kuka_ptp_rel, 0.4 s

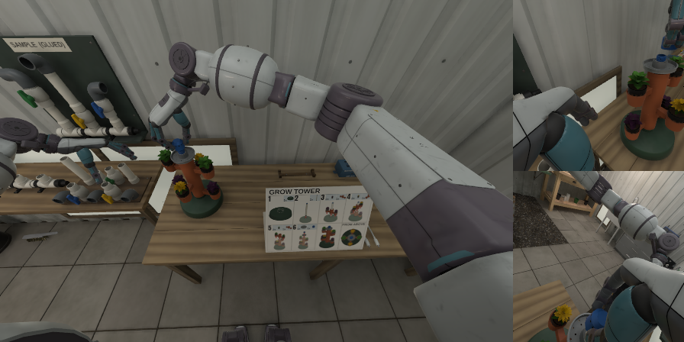R joints 94 6 -79 76 110 -75 -53, 613 257 401, -2 0 -100, -49 87 1, 29, tips 22 32 153, 30 81 155, 6 82 154. L joints 37 70 -23 81 111 -71 -29, 614 540 281, -22 -37 -90, -87 50 0, 119, tips 22 14 152, 30 -130 154, 6 -130 154. Torso joints 549. Base. Camera 134 -2 785, 66 -2 -75, -4 -100 0

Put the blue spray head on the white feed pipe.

R: PTP_REL {A1 -0.32, A2 -1.06, A3 0.26, A4 -2.20, A5 0.05, A6 -0.51, A7 -1.59}
R: GRIP(14.7)
R: SET_thumb({thumb_x -0.8, thumb_y 0.3, thumb_z 0.9})
R: SET_index({index_x -0.5, index_y -1.7, index_z 0.4})
R: SET_middle({middle_x 0.8, middle_y -0.9, middle_z 0.3})
L: PTP_REL {A1 0.16, A2 -0.20, A3 -0.07, A4 -0.39, A5 -0.04, A6 -0.19, A7 -0.20}
